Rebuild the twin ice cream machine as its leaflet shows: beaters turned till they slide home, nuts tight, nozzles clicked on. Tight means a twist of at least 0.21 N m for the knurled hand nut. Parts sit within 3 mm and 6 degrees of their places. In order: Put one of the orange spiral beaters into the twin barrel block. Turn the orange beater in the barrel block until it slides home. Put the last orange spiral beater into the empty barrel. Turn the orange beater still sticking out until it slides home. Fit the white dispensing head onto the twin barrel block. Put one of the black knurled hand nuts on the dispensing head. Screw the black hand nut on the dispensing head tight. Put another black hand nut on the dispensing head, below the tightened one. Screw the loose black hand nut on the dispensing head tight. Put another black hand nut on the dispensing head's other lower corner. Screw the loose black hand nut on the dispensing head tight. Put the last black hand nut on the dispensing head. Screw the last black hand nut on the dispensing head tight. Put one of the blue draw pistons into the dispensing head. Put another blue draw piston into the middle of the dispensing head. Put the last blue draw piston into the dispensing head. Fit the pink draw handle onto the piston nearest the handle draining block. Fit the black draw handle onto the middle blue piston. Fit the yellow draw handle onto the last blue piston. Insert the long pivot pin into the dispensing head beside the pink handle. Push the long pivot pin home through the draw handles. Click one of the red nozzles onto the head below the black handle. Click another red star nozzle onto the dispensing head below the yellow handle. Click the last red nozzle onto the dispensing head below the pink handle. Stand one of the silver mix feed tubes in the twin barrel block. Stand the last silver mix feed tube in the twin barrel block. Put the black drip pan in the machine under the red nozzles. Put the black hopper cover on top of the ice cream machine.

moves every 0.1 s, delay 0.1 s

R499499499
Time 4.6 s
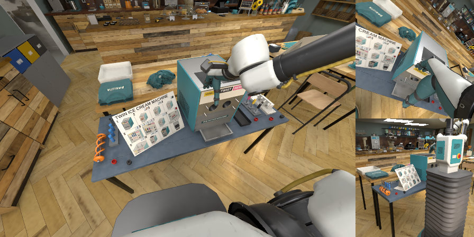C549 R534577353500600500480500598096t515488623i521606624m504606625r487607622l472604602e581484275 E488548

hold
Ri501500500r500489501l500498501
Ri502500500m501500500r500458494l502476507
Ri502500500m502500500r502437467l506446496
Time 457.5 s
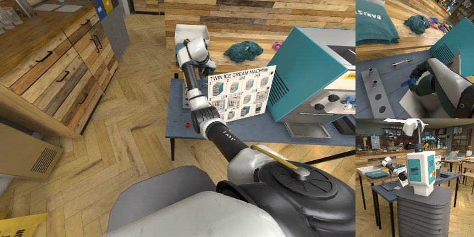C557 R544607403496600506584500554012t515533625i524559626m506561625r490543556l478541551e532595315 E480552

R547457491503510502500
R548456490503510502500
R548457490503510502500
R548456490503510502500
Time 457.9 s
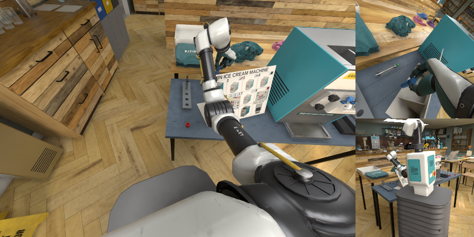C557 R563590400494599511591501542012t515533624i524559626m506561625r490543556l478541551e545588319 E480552

R547457490503510502500
R546457490503510502500
R547456490503510502500
R547457490503510502500
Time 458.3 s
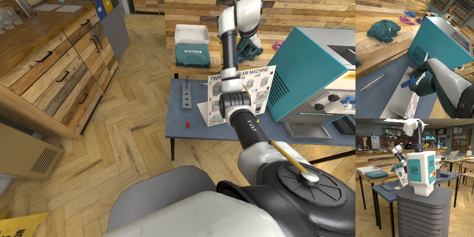C557 R582574397493598516596502529012t515533624i524559626m506561625r490543556l478541551e557578323 E480552

R548456490503510502500
R547458490503510502500
R541462491503509502500
R533469493502507501500
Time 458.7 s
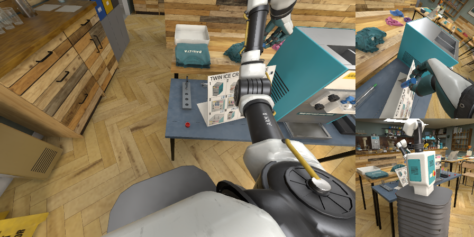C557 R602557394492598521599505516012t515533624i524559626m506561625r490543556l478541551e564564325 E480552

R520479495501504501500
R509489497501502500500
hold
hold
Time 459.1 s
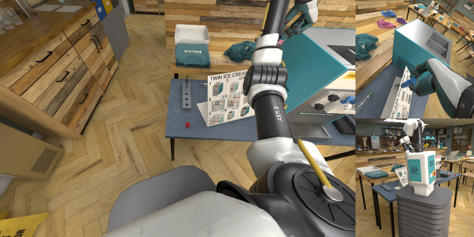C557 R609551392492597522599506511012t515533624i524559626m506561625r490543556l478541551e566558325 E480552

hold
hold
R499497498
R499492497e501493499
R499484497e501484498
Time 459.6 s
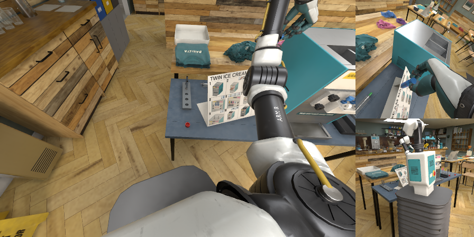C557 R609551392492597523599506511012t515533624i524559626m506561625r490543556l478541551e566558325 E480552

R499474497501500500500e500474497
R499470498e498468497
R499469498e498467497
R499472499e498468497
